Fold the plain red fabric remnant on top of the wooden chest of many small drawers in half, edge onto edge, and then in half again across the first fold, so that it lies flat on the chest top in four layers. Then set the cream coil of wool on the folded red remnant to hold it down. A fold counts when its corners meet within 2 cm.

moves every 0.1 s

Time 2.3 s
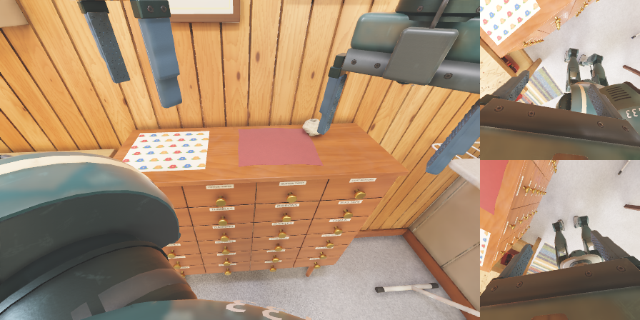C539 R540531299500600499575499434110e585488241 L469516307500600499575500434110e403485282

hold
hold
L499500502500499499500
L498499506499497496500
L496499510498496494500
L495499514498495492500
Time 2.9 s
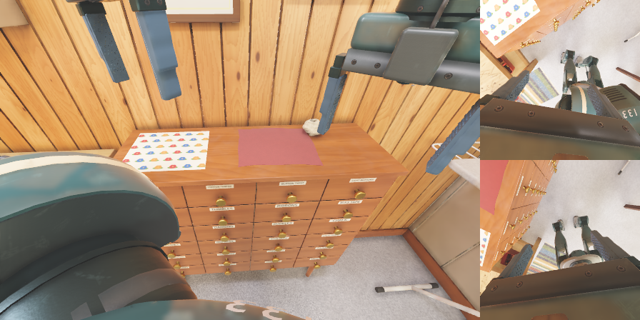C539 R540531299500600499575499434110e585488241 L468516310505600498577495437110e401487283

L494500517497493490500
L493501520496491488500e485525515
L492504525495490487500e486529519
L493506529493490487500e487532522
L494510531492489486500e489536524
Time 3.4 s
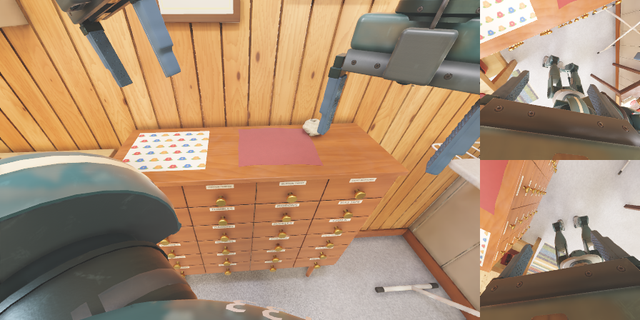C539 R540531299500600499575499434110e585488241 L465518323529595491583470453110e394500291

L497514533490489486500e491539527
L501518535489489487500e496540530
L506522537488490489500e502540534
L513526537486491491500e508540537
L520529536486493493500e514539539
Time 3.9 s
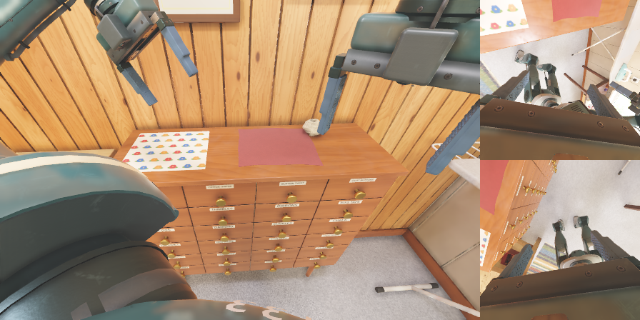C539 R540531299500600500575499434110e585488241 L468529341551583478580445478110e393521308

L529532533486494495500e521536541
L537532530486496498500e528531541
L545532526487497501500e535527541
Re499498500 L550532521489498504500e540519539
L554530515492499507500e543512536
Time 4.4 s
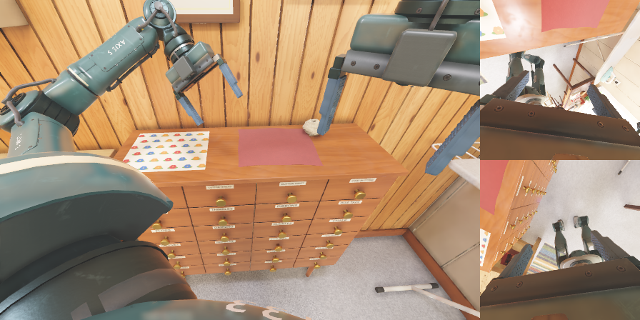C539 R540532299500600499575499434110e585488241 L489545355552576462581442496110e408537329

L557527511495499510500e548504535
L559525507497500513500e551498531
Re499500500 L555521504501500514500e551491525
L551518501504499514500e550486519
L546514501506499514500e548481514
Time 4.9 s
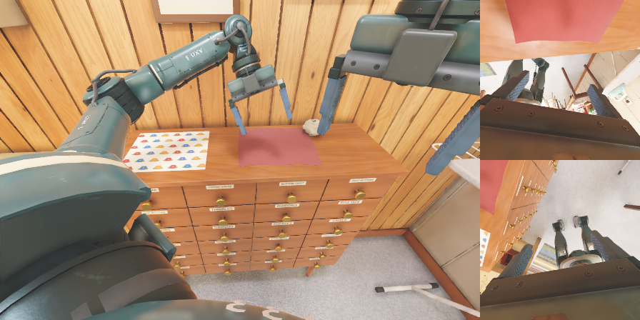C539 R540531299500600499575499434110e585488241 L518557358533586462593464498110e435535344

L542511501508498514500e546480510
L537508502511498514500e545476506
L531505503512497513500e540476502
L526502504513497512500e534477498
L522500505513497510500e529478496
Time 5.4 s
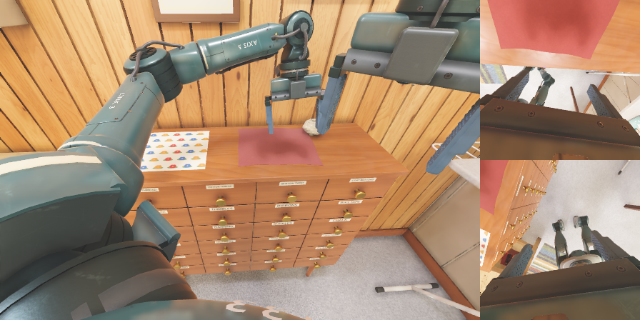C539 R540531299500600499575499434110e585488240 L535560360511598481599488497110e458523347

L517498506512497508500e524480495
L513497506511497507500e521483495
L510496506510498506500e518486495
L508496504508498504500e513488495
L505497503505499502500e508493497
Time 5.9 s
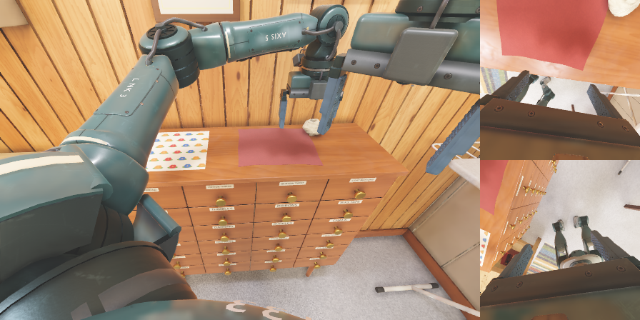C539 R540531299500600499575499434110e585488241 L541558363501600499600499501110e468514344

L503499502503499501500e504496498
hold
L500500500500500500500
hold
hold
R507500488 L503503508503504499500
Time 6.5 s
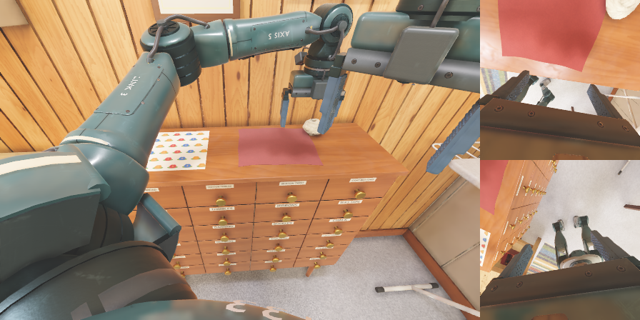C539 R540531299500600499575499434110e585488240 L541558363500600500600500501110e469513344

R516500475 L508506516507507498500
R524499463 L512509523510510497500
R527500458 L514510527512513496500
R523500463 L514511530514514496500
R518500472 L515511530514514496500
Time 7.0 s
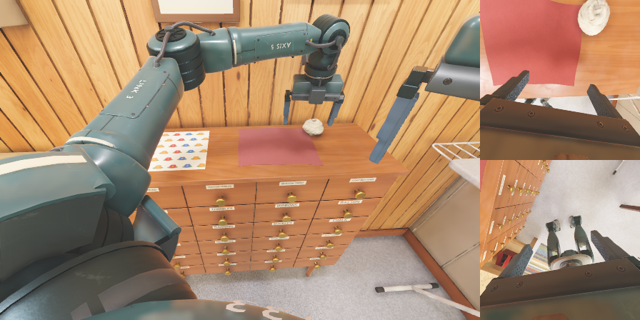C539 R550531283500600500575500434110e598489226 L546562373506599515599496484110e471516344

R510500484 L515511530514514496500
L515511530513514495500
L515511530513513495500
L515511530514513496500
L515510529514514496500
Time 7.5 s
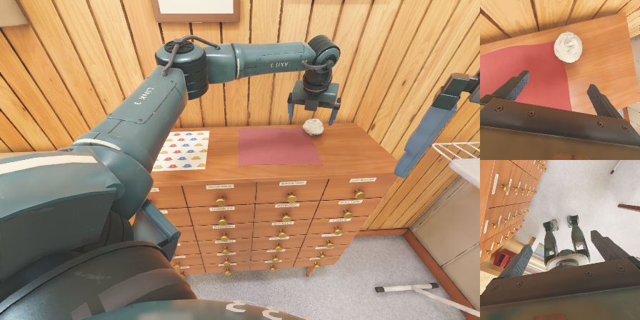C539 R553531277500600500575500434110e601490222 L554568389520592535591496460110e473521345

L515509528513513496500
L512508523510511496500
L509506516508508497500
L505502509505504498500
hold
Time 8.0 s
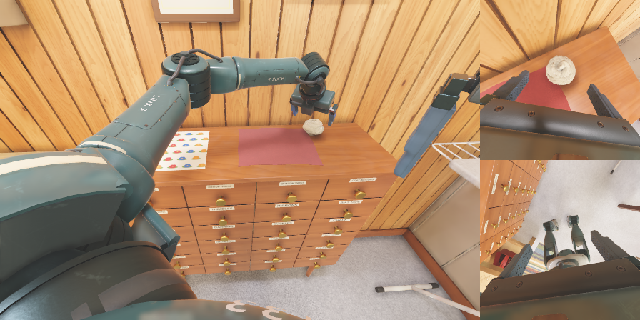C539 R553531277500600499575499434110e601490222 L560572401533582546582500442110e473525346

hold
hold
L504510505500500500497
L509519511
L513528515500500500496
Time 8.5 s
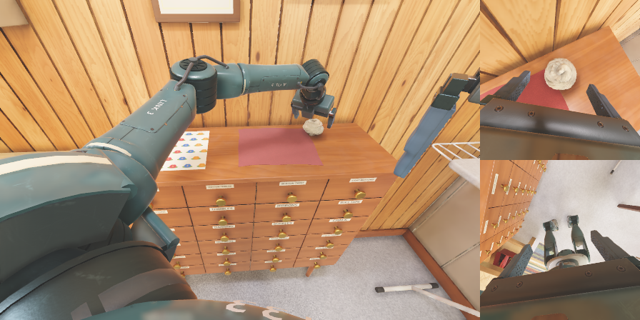C539 R553531277500600499575499434110e601490222 L562576404533582547581500442107e476527346

L514528516
L513526514500500500497
L510521512
L506512507
hold
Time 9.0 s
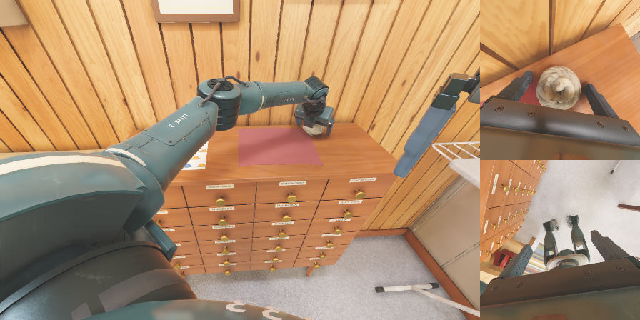C539 R553531277500600499575499434110e601490222 L568587410533582547581500442100e487536343

L500500500
L499500500500500500496
hold
L500500500500500500496
hold
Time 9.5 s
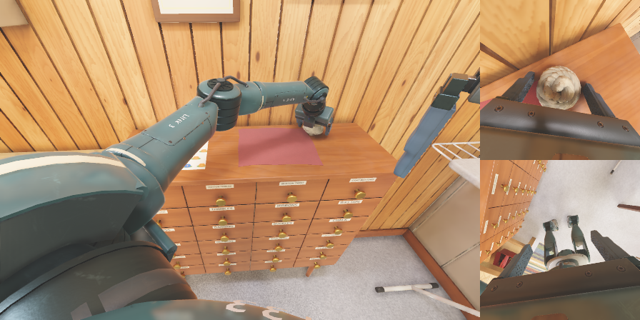C539 R553531277500600499575499434110e601490222 L568587410533582547581500442092e488536343

L500500500500500500496
hold
L500500500500500500496
hold
L500500500500500500496
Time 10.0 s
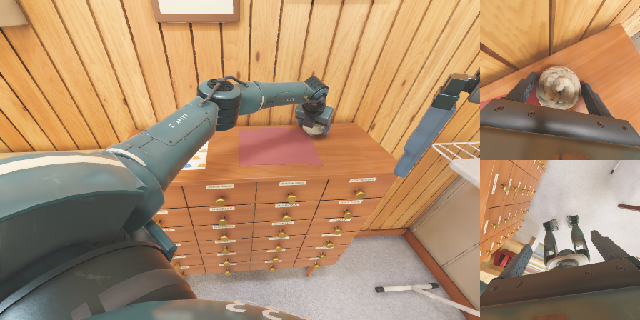C539 R553531277500600499575499434110e601490222 L568587410533582547581500442081e488536343

hold
L500500500500500500496
hold
L500500500500500500496
hold
L500498500500500500496
L501492500
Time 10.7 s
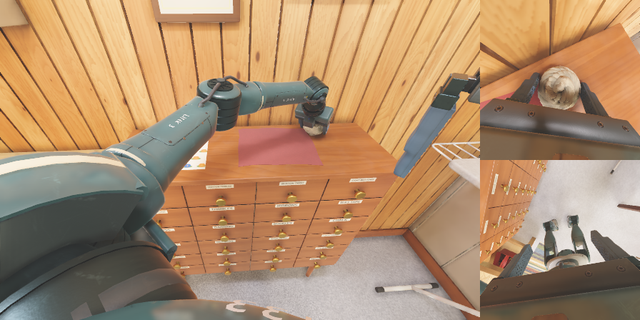C539 R553531277500600499575499434110e601490222 L568587410533582547581500442075e488536343

L501485500500500500496
L500481500
L500483500500500500496
L500489500
L500497500500500500496
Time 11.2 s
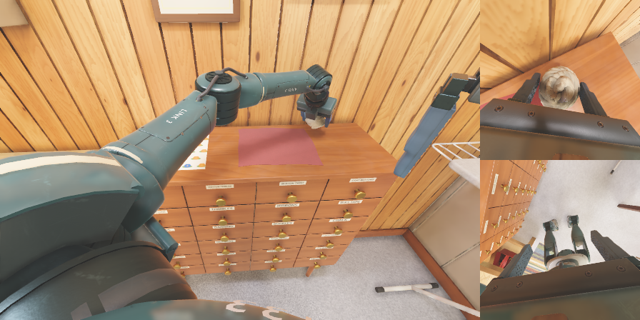C539 R553531277500600499575499434110e601490222 L568580410533582547581500442072e488532343

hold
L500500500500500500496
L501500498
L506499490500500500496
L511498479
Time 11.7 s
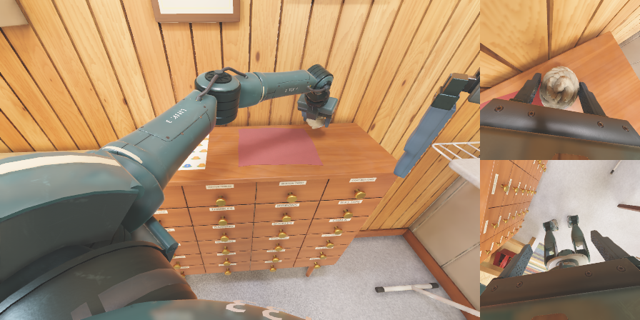C539 R553531277500600499575499434110e601490222 L569580409533582546581500442068e487532343

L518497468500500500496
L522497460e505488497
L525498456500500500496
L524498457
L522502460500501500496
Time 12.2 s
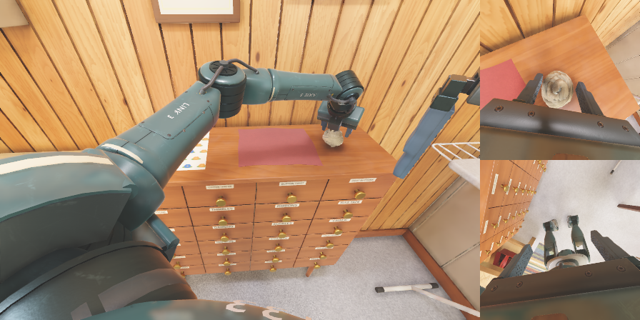C539 R553531277500600499575499434110e601490222 L580579389533582547582500442064e490527341

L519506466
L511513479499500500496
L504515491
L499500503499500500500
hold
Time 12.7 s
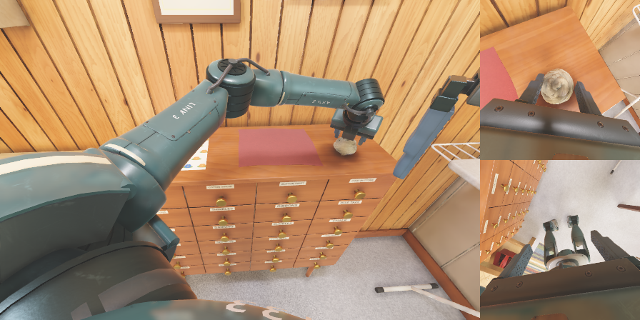C539 R553532277500600499575499434110e601490222 L585579381533581548581501442059e494526340

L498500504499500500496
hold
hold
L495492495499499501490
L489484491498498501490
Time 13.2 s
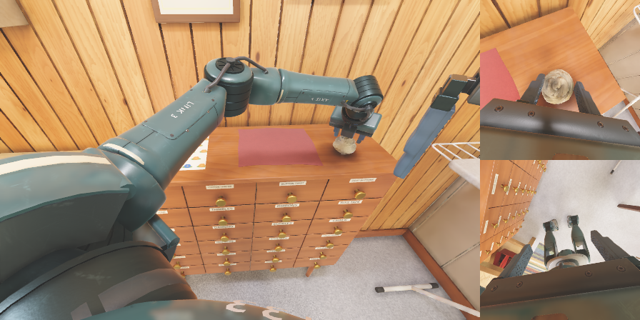C539 R553531277500600499575499434110e601490222 L584578381533581548582501442056e492525340

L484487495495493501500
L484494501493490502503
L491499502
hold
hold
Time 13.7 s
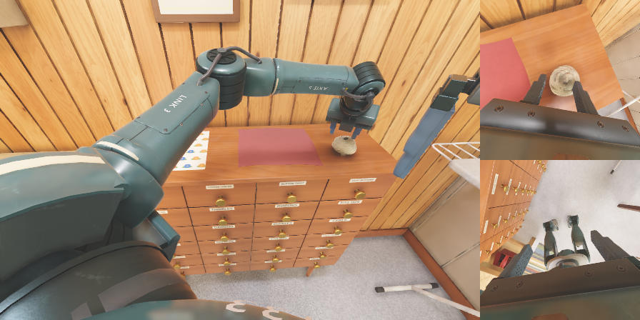C539 R553531277500600499575499434110e601490222 L578574379527585545587499450051e490523340

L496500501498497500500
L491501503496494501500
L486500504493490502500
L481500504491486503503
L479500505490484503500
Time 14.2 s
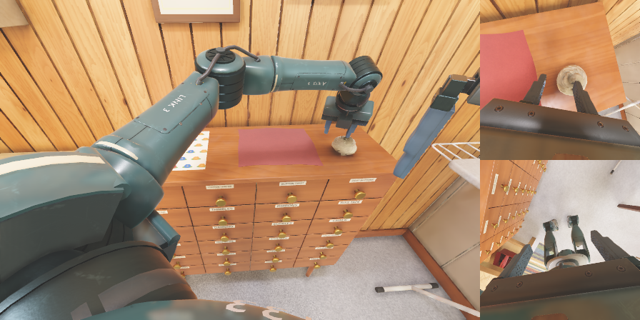C539 R553531277500600499575499434110e601490222 L574574380521589541592497460051e490522340

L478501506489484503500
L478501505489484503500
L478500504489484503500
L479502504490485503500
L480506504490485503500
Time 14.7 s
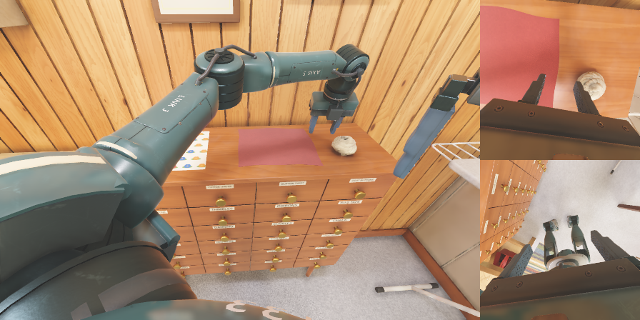C539 R553531277500600499575499434110e601490222 L561574383505597525600497491054e489523341

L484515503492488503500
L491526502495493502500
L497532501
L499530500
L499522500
